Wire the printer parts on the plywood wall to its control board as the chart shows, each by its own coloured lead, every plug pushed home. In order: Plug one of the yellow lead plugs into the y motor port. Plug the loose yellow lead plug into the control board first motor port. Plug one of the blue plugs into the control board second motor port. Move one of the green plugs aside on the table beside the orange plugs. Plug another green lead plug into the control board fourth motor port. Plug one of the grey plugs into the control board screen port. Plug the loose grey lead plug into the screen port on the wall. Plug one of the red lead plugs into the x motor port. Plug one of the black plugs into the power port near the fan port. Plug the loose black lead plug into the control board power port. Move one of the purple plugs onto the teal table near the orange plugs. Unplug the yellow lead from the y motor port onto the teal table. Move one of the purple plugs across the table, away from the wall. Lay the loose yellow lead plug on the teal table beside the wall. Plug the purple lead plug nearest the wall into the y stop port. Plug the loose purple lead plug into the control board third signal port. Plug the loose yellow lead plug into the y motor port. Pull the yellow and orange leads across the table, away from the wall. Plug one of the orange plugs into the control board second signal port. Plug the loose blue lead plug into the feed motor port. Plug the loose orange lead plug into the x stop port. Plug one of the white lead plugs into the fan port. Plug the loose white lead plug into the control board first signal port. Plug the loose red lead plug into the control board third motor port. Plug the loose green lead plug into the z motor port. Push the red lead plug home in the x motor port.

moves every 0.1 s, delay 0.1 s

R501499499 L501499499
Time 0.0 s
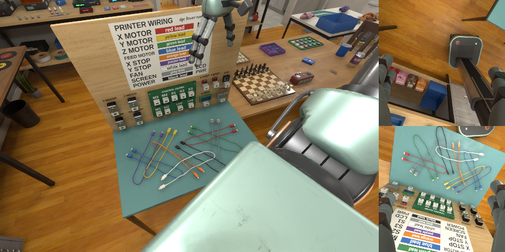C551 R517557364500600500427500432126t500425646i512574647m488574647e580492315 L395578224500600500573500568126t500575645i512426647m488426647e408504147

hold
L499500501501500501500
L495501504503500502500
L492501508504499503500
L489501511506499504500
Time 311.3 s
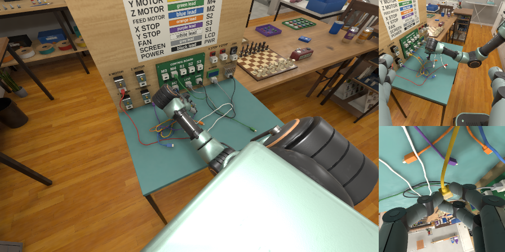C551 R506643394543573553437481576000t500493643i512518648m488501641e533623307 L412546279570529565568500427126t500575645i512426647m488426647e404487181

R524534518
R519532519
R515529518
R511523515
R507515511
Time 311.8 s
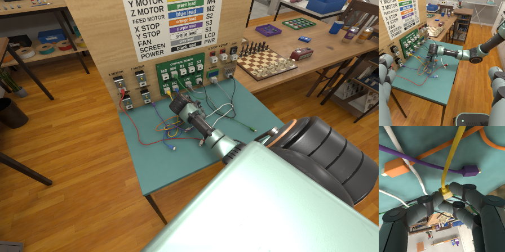C551 R517661403543573553437482576000t500493643i512518648m488501641e543622310 L412546279570529565568500427126t500575645i512426647m488426647e404487181

R503507506
hold
hold
hold
hold
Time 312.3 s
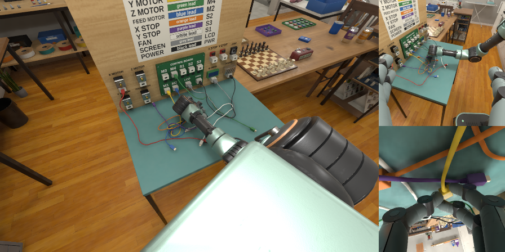C551 R519665407542573554437481575000t500493643i512518648m488501641e543621312 L412546279570529565568500427126t500575645i512426647m488426647e404487182

hold
R499491497497500505500
R497481493494499510500
R496470490491495512500
R494465487489491512500
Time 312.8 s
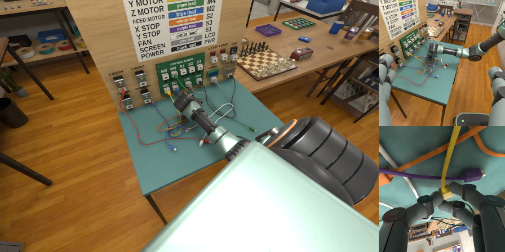C551 R518662405537578551438480576000t500493643i512518648m488501641e546620313 L412547279570529565568500427126t500575645i512426647m488426647e404487181

R492461485488487511500
R491459483488483509500
R491460482490478506500
R491462482491475504500
R491461480492471503500
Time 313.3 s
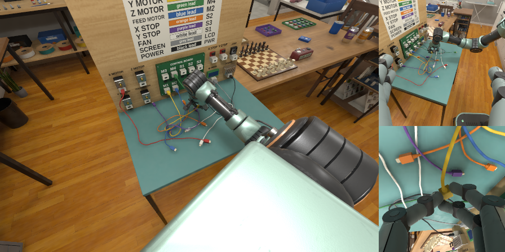C551 R512641396508591540420482558000t500493643i512518648m488501641e566609323 L412546279570529565568500427126t500575645i512426647m488426647e404487181

R491463479494468502500
R491465477495466500500
R491468474495464499500
R492475471495462498500
R495484468495461497500
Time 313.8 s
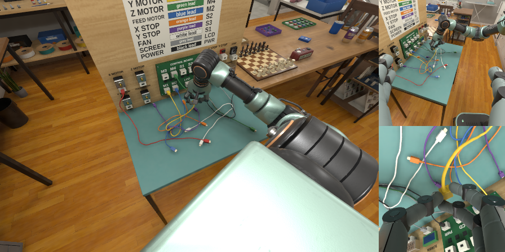C551 R507625385489595530402485510000t500493643i512518648m488501641e578595329 L412546279570529565568500427126t500575645i512426647m488426647e404487182

R499495465493461497500
R503505464492462497500
R506514465491462497500
R507520467492464499500
R507526469492465502500
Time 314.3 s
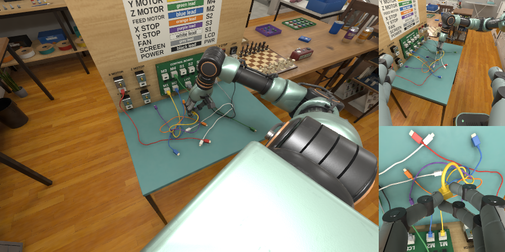C551 R506625367481598507417488446000t500493643i512518648m488501641e588582331 L412546279570529565568500427126t500575645i512426647m488426647e404487182

R506530471493467505500
R504532474494470508500
R502532475496473511500
R499533476498476514500
R497535476500478517500
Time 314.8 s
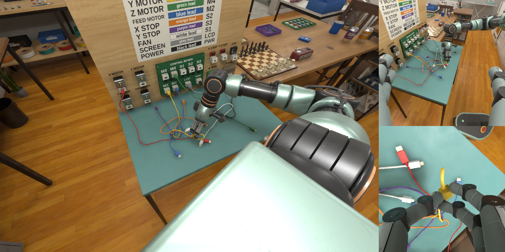C551 R508641352474595483461474412000t500493643i512518648m488501641e594579327 L412546279570529565568500427126t500575645i512426647m488426647e404487182

R494534477502482519500
R492534477504486521500
R490531477506491522500
R490527479507495521500
R492519483507498517500
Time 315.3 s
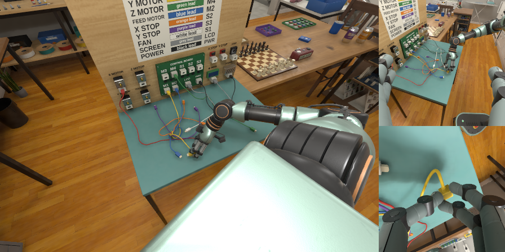C551 R503659340449582476499472404000t500493643i512518648m488501641e599586316 L412546279570529565568500427126t500575645i512426647m488426647e404487182

R494514488507500513500
R497507493505500507500
hold
hold
hold
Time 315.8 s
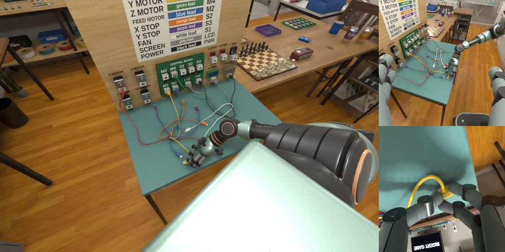C551 R500665336434573483505481402000t500493643i512517648m488501641e601591307 L412546279570529565568500427126t500575645i512426647m488426647e404487182

hold
hold
hold
hold
hold
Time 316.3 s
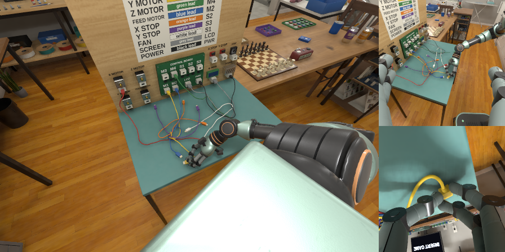C551 R500665336434573483505481402000t500493643i512518648m488501641e601591307 L412546279570529565568500427126t500575645i512426647m488426647e404487182

hold
hold
hold
Rt500489500i500505500
Rt500486499i500508500
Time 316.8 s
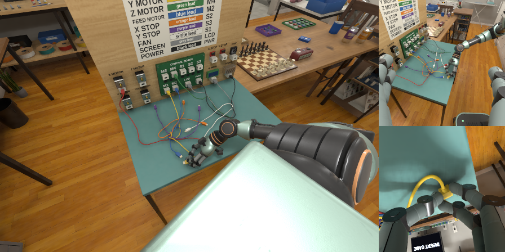C551 R500665336434573483505481402000t500493643i512518648m488501641e601591307 L412546279570529565568500427126t500575645i512426647m488426647e404487182

Rt500488497i500511500
Rt500487498i500507500
Rt500496502i500500499
Rt500500504i500497499
Rt500503504
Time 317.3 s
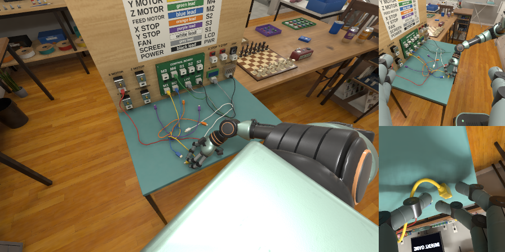C551 R500665336434573483505481402018t500477641i512526648m488498639e601591307 L412546279570529565568500427126t500575645i512426647m488426647e404487182

Ri500498499
hold
Rt500500501
hold
hold
hold
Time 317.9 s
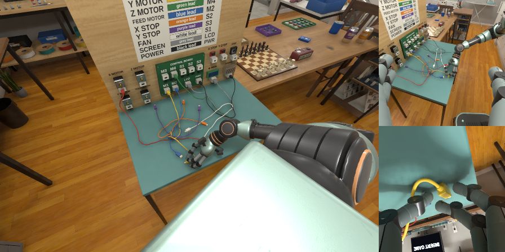C551 R500665336434573483505481402014t500479645i512523647m488498639e601591307 L412546279570529565568500427126t500575645i512426647m488426647e404487182

R498491501500504500500i500497500m500522508
R494483502500508500500
R485480503500516500500
R476482506500523500500
R470482512500527501500
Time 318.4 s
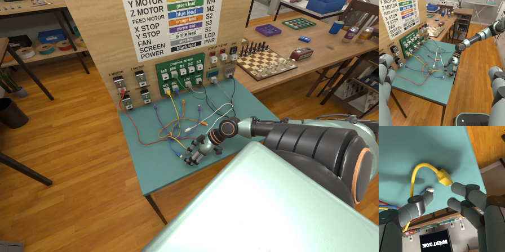C551 R497660337433573491493481402022t500479646i512520647m488517646e602587310 L412546279570529565568500427126t500575645i512426647m488426647e404487182

R468481518500530501500m500501500
R474480527500534500500
R482479538500538500500
R497480547500539500500
R511483551500538500500
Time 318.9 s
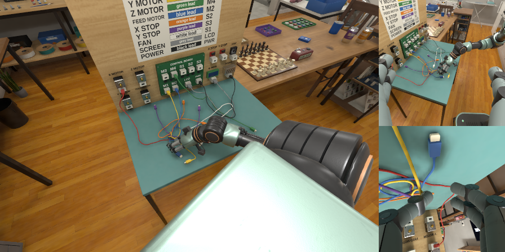C551 R483650350438573528442481421023t500479646i512520647m488520647e590609297 L412546279570529565568500427126t500575645i512426647m488426647e404487182

R524486552500535500500
R533488551500533500500
R539491549501530500500
R540493546501527500500
R542496546500527500500
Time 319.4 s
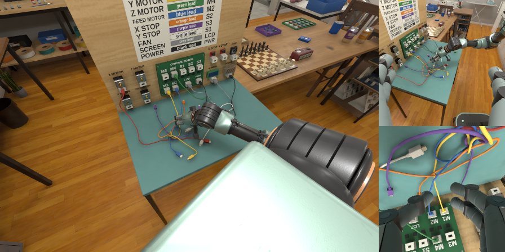C551 R496643377465573559407480469023t500479646i512520647m488520647e587608306 L412546279570529565568500427126t500575645i512426647m488426647e404487182

R542499546500528500500
R534510544501528500500
R523523540501527500500
R510529529500519499500
R501527519500508499500
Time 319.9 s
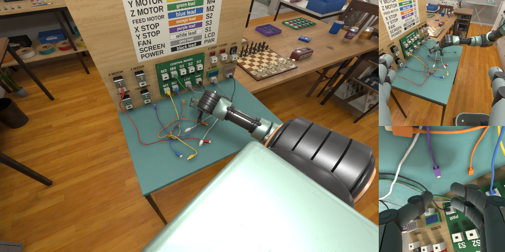C551 R515647401497573569404479517023t500479646i512520647m488520647e580609313 L412546279570529565568500427126t500575645i512426647m488426647e404487182

R498517509
hold
R501500499
R501499499500500500500
R500500499
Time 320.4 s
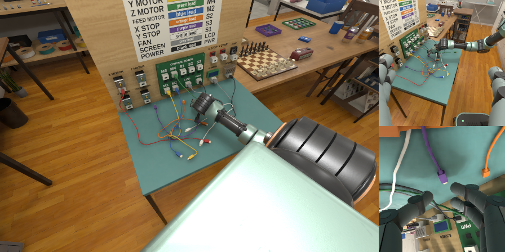C551 R516655407502573569405480524023t500479646i512520647m488520647e571615311 L412546279570529565568500427126t500575645i512426647m488426647e404487182

R499504503502503500500
R498509507504506500500
R497512509506509500500
R497512508508511500500
R499512507506508500500
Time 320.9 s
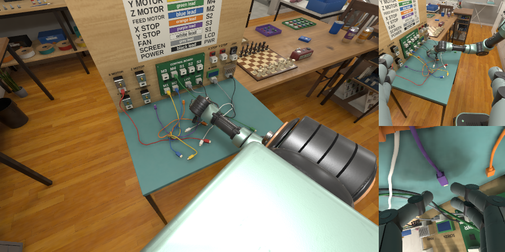C551 R515659410508569572407479531023t500479646i512520647m488520647e564619309 L412546279570529565568500427126t500575645i512426647m488426647e404487182

R500512507
R501510505501501500500
R501508502
R501505500
hold
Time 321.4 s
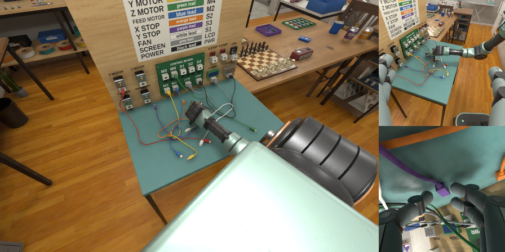C551 R515665413514566574410477536023t500479646i512520647m488520647e557621308 L412546279570529565568500427126t500575645i512426647m488426647e404487181

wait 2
Rt500503500i500498500m500497500
Rt500505500i500495500m500495500
Rt500505500m500495500
Rt500505500i500495500m500494500
Rt500505500i500495500m500494500
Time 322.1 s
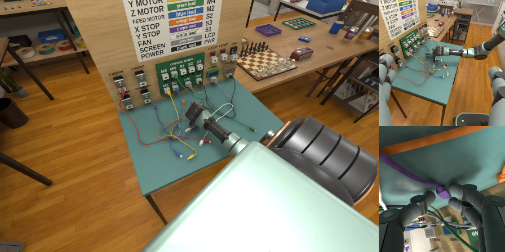C551 R515665413513565574410477536016t500483645i512516647m488516647e557621308 L412546279570529565568500427126t500575645i512426647m488426647e404487182

Rt500505500i500495500m500494500
Rt500505500i500494500m500494500
R501499500t500503499i500497499m500497499
Rt500515493i500488495m500488494
Rt500525486i500480490m500479489
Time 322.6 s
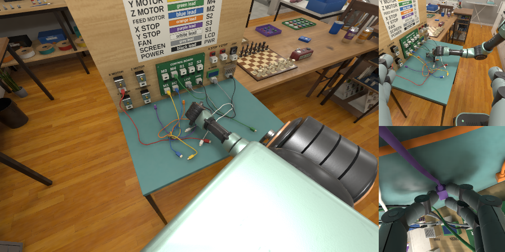C551 R515665413513565574410477536008t500487646i512513648m488511648e557621308 L412546279570529565568500427126t500575645i512426647m488426647e404487182

Rt500524486i500480490
Rt500519490i500482492m500482491
Ri500481491
Rm500481490
hold
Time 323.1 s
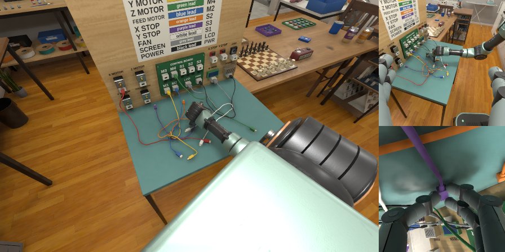C551 R515665413513565574410477536005t500490644i512513647m488511647e557621308 L412546279570529565568500427126t500575645i512426647m488426647e404487182

hold
hold
hold
hold
Rt500517491m500487493
Rm500486492
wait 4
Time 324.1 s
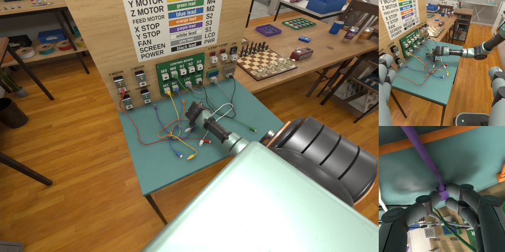C551 R515665413513565574410477536005t500490644i512513647m488512647e557621308 L412546279570529565568500427126t500575645i512426647m488426647e404487182

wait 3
R497491494499501500500
R493482489498503500500
R489472484497504501500
R487466481497504502500
R485459480497503502500
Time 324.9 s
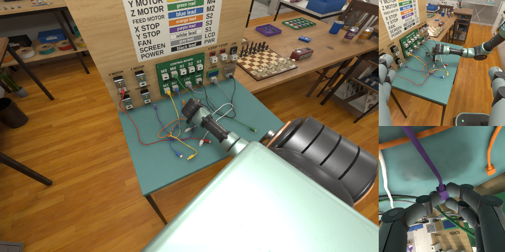C551 R512657408516568572411478541005t500490644i512513647m488512647e556622308 L412546279570529565568500427126t500575645i512426647m488426647e404487182

R483456481497502502500
R481454483498499503500
R480455485499497503500
R479457487499495504500
R476457488500492504500
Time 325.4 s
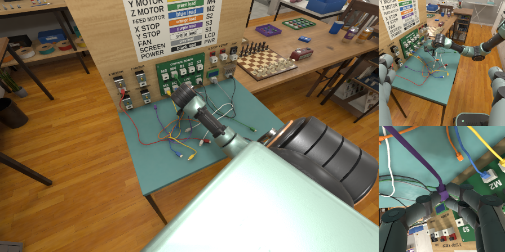C551 R502635399511571569412475540005t500490644i512513647m488512647e551622309 L412546279570529565568500427126t500575645i512426647m488426647e404487182

R474458489501489504500
R472461490501487504500
R469463489501484504500
R466465487501482503500
R464470484501480503500
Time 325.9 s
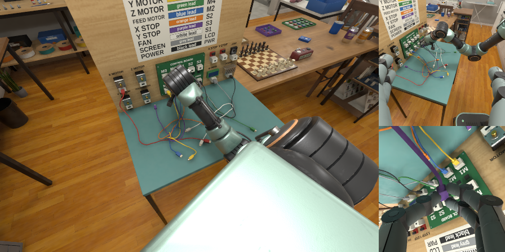C551 R484613393487570570407468515005t500490644i512513647m488512647e541620314 L412546279570529565568500427126t500575645i512426647m488426647e404487182

R463474481501478503500
R462481477500476502500
R462487474500474501500
R463494470499472500500
R466499467498472500500
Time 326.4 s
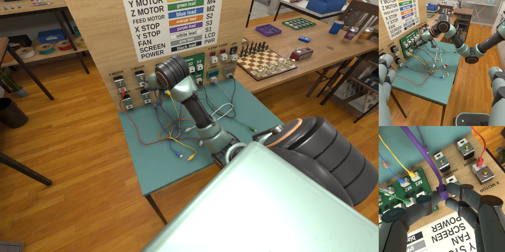C551 R465604382460569560409465478005t500490644i512513647m488512647e533620314 L412546279570529565568500427126t500575645i512426647m488426647e404487182

R469504465498472500500
R471509463498471499500
R475514462498471498500
R478517460499470498500
R483521460499470499500
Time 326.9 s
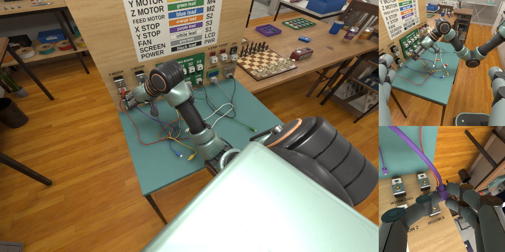C551 R447610360436572526434466433005t500490644i512513647m488512647e527623307 L412546279570529565568500427126t500575645i512426647m488426647e404487182

R488524460499470499500
R493527461499471499500
R496529462499472499500
R501532463499472499500
R505532465500473500500
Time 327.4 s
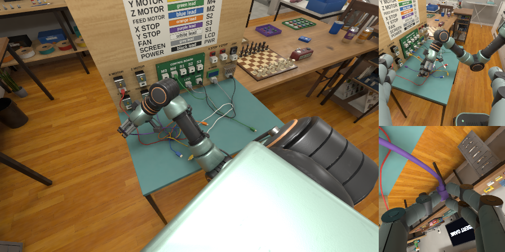C551 R443623341433574494472466410005t500490644i512513647m488512647e528625300 L412546279570529565568500427126t500575645i512426647m488426647e404487182

R509534467500474501500
R512536469501475502500
R516537473502476503500
R519539475502477503500
R521540479503478503500
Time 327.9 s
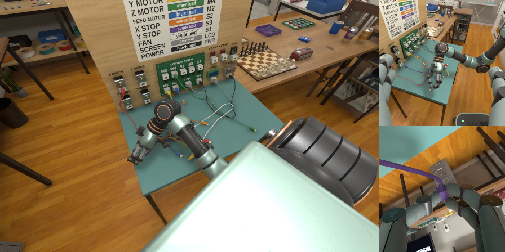C551 R449642324440572465516468407005t500490644i512513647m488512647e535628292 L412546279570529565568500427126t500575645i512426647m488426647e404487182

R521540483505480503500
R520536488505484504500
R519532491505486504500
R515524495505490503500
R511517497504493502500
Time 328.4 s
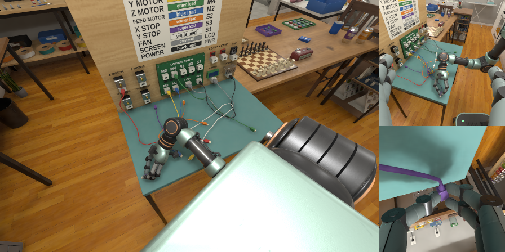C551 R459661317449572453546477414005t500490644i512513647m488512647e543629287 L412546279570529565568500427126t500575645i512426647m488426647e404487182

R506509499
R503502499501499500500
hold
hold
R503495496
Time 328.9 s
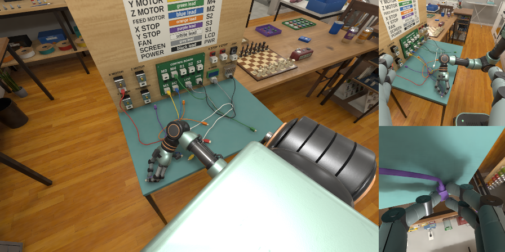C551 R461665316450573453550480416005t500490644i512513647m488512647e545630287 L412547279570529565568500427126t500575645i512426647m488426647e404487182

R507491491
R511488486500499500500
R514488483500498500500
R516488480500497500500
R517490479499496500500
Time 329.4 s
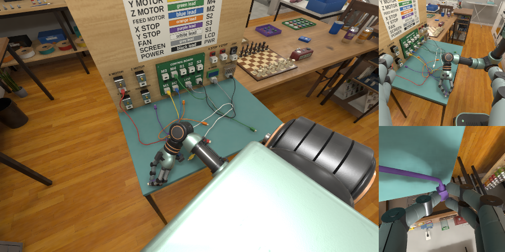C551 R465660310451573453551481416005t500490644i512513647m488512647e549630283 L412546279570529565568500427126t500575645i512426647m488426647e404487182

R518491479499496500500
R519492479500496500500
R519492478500496500500
R518493478500496501500
R519494478499496500500
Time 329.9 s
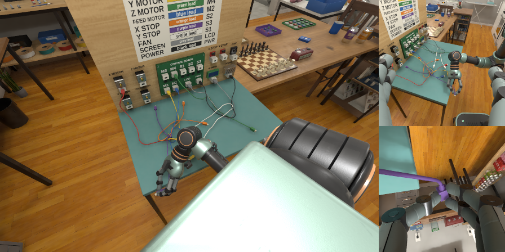C551 R474656299454573449557480420005t500490644i512513647m488512647e558629277 L412546279570529565568500427126t500575645i512426647m488426647e404487182

R519495478499497500500
R518496478
R518497479
R517497481
R515498483
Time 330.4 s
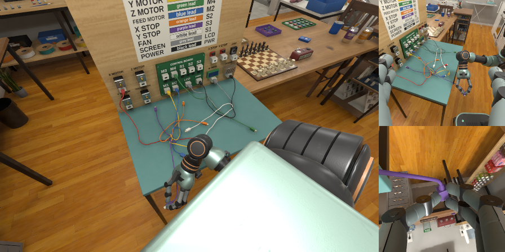C551 R484654288456573448560480422005t500490644i512513647m488512647e568625269 L412546279570529565568500427126t500575645i512426647m488426647e404487182

R512498486
R508499490
R504499495
R502499498
hold
